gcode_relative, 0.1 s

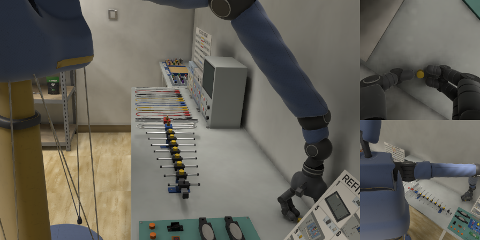R 262 -1054 9, -1 0 -100, 17 98 0, 24, tips 0 -24 159, 15 23 160, -15 23 160. Base. Camera -686 -1229 676, 76 54 -37, 60 -80 6

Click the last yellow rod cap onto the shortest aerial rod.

G91 G1 X0.2 Y0.6 Z-2.6 A0.0 B0.0 C0.0 S24.6
